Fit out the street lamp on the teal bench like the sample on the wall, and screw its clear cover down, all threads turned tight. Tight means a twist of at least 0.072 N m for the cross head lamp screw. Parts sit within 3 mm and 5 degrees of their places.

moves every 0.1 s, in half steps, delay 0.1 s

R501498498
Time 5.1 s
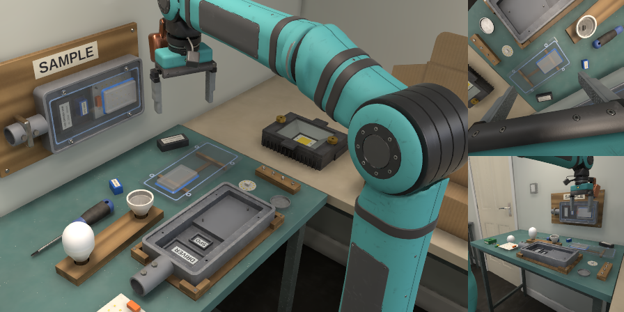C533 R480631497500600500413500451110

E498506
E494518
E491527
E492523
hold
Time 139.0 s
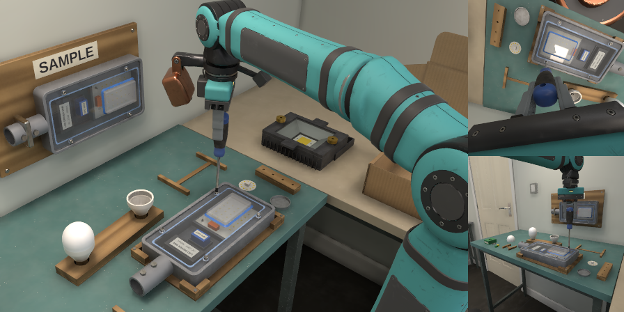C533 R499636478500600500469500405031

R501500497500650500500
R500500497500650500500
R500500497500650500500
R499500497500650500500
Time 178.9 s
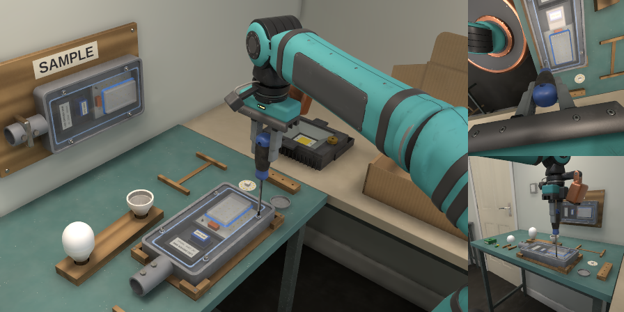C533 R522636460500600500430500571031

hold
R501500498500524500500
hold
hold
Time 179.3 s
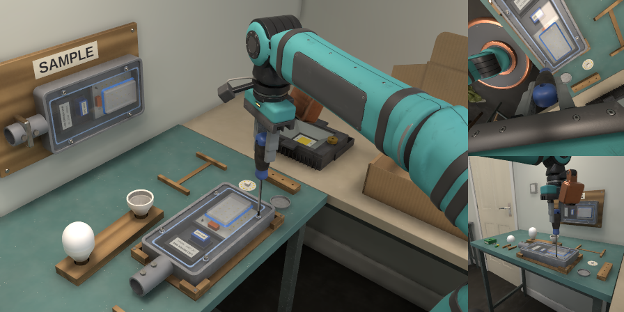C533 R522636460500600500455500589031

hold
hold
R501498498499492502500
R501494498499482502500
R499484497500478500500
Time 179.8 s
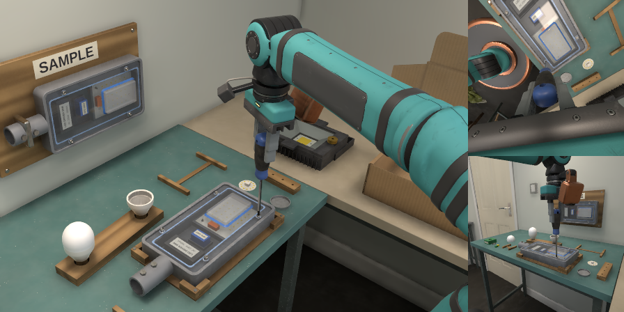C533 R522636460500600500455500589031

R498472495500476500500
R493464489500460500500
R490464482500436500500
R484472474500408500500
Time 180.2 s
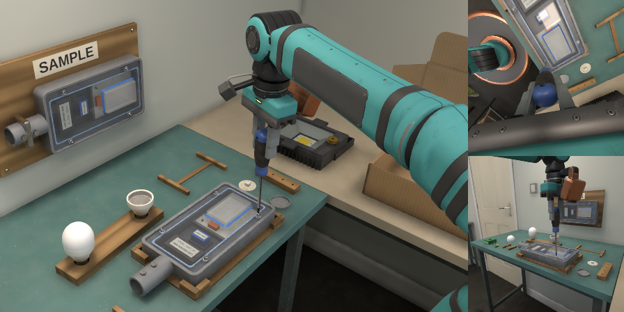C533 R521633459500600500440500580031

R477484468500386500500
R475492464499372501500
R473496463499364503500
R473496463499362503500
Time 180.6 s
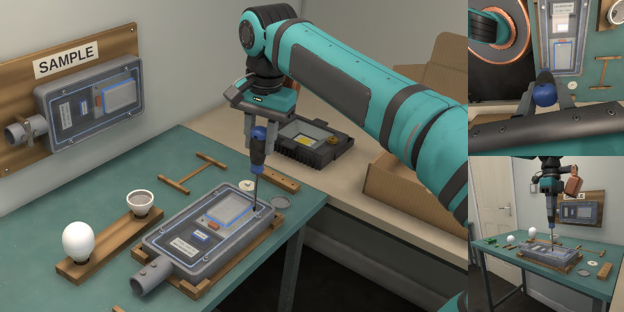C533 R518630455501600500408501539031

R473498463500362502500
R473498463500362500500
R474498463500362500500
R473498463500362500500
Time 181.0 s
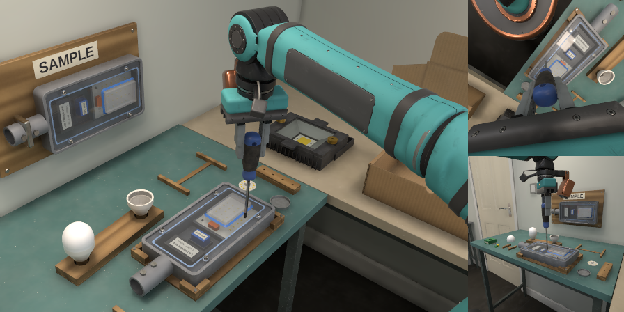C533 R513630449501600500410501457031

R473498463499362502500
R474498463499362501500
R475496464498362501500
R473496464498362501500
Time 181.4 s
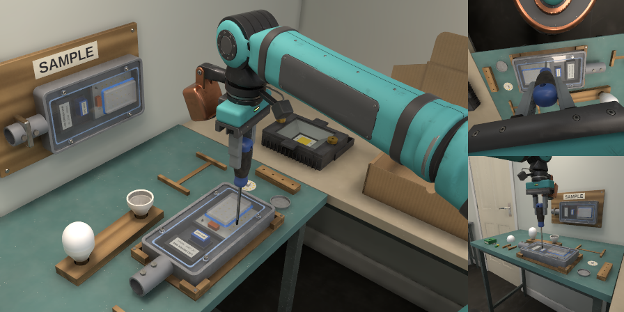C533 R510630444501600500455500411031

R473498464500362500500
R473498464500362500500
R474498463500362500500
R474498463499362502500
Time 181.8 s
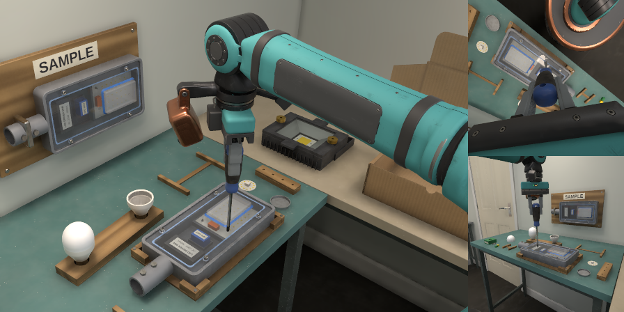C533 R505630439500600500529500404031

R474498464497362501500
R473498463499362502500
R474498464500362500500
R475498464500364500500
